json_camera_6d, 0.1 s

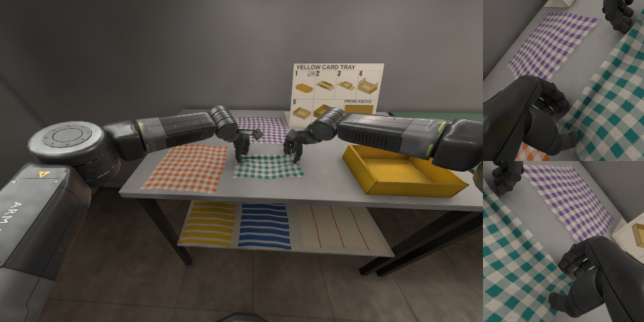R 199 -19 645, 1 75 66, -30 -63 72, 40, tips 15 20 124, 21 74 125, 4 74 125, -13 75 122, -27 77 109. L 2 -23 653, 1 75 66, -39 61 -69, 39, tips 15 -20 125, 21 -74 125, 4 -74 125, -12 -75 122, -27 -77 109. Base. Head 3 32. Camera 1271, -1 -75 -66
{"right": {"position": [0.199, -0.019, 0.645], "rotation": [-0.954, 0.206, -0.216, -0.298, -0.630, 0.717], "gripper": 0.040, "thumb": [0.015, 0.020, 0.124], "index": [0.021, 0.074, 0.125], "middle": [0.004, 0.074, 0.125], "ring": [-0.013, 0.075, 0.122], "little": [-0.027, 0.077, 0.109]}, "left": {"position": [0.002, -0.023, 0.653], "rotation": [0.921, 0.250, -0.300, -0.390, 0.611, -0.688], "gripper": 0.039, "thumb": [0.015, -0.020, 0.125], "index": [0.021, -0.074, 0.125], "middle": [0.004, -0.074, 0.125], "ring": [-0.012, -0.075, 0.122], "little": [-0.027, -0.077, 0.109]}, "base": [0.000, 0.000, 0.000], "head": [0.053, 0.559]}

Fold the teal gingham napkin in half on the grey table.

{"right": {"position": [0.199, -0.018, 0.646], "rotation": [-0.954, 0.207, -0.216, -0.299, -0.630, 0.717], "gripper": 0.040, "thumb": [0.015, 0.019, 0.124], "index": [0.021, 0.074, 0.125], "middle": [0.004, 0.075, 0.125], "ring": [-0.013, 0.073, 0.122], "little": [-0.027, 0.075, 0.109]}, "left": {"position": [0.002, -0.022, 0.654], "rotation": [0.921, 0.251, -0.300, -0.390, 0.612, -0.688], "gripper": 0.039, "thumb": [0.015, -0.021, 0.125], "index": [0.021, -0.074, 0.125], "middle": [0.004, -0.075, 0.125], "ring": [-0.013, -0.073, 0.122], "little": [-0.027, -0.075, 0.109]}, "base": [0.000, 0.000, 0.000], "head": [0.053, 0.559]}
